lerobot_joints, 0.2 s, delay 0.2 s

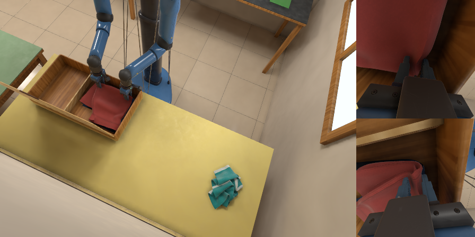R joints -20 -1 91 -1 -85 109, 424 -96 53, 8 1 -100, -100 -2 -8, 28. L joints -19 -3 93 -2 -85 -70, 418 110 54, 9 1 -100, -100 -3 -9, 28. Torso joints 836. Base. Camera 965 613 1403, -38 -9 -92, -44 90 9
{"right_j1.pos": -20.0, "right_j2.pos": -1.3, "right_j3.pos": 90.5, "right_j4.pos": -1.4, "right_j5.pos": -84.7, "right_j6.pos": 108.7, "right_grip.pos": 30, "left_j1.pos": -18.6, "left_j2.pos": -3.0, "left_j3.pos": 92.6, "left_j4.pos": -1.9, "left_j5.pos": -84.8, "left_j6.pos": -69.9, "left_grip.pos": 29, "t1.pos": 836.4, "forward.pos": 0.0, "left.pos": 0.0, "turn_left.pos": 0.0}

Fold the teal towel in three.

{"right_j1.pos": -20.0, "right_j2.pos": -1.3, "right_j3.pos": 93.6, "right_j4.pos": -1.4, "right_j5.pos": -87.6, "right_j6.pos": 108.6, "right_grip.pos": 35, "left_j1.pos": -18.5, "left_j2.pos": -3.1, "left_j3.pos": 95.6, "left_j4.pos": -1.9, "left_j5.pos": -87.7, "left_j6.pos": -70.0, "left_grip.pos": 35, "t1.pos": 836.5, "forward.pos": 0.0, "left.pos": -0.2, "turn_left.pos": 0.0}
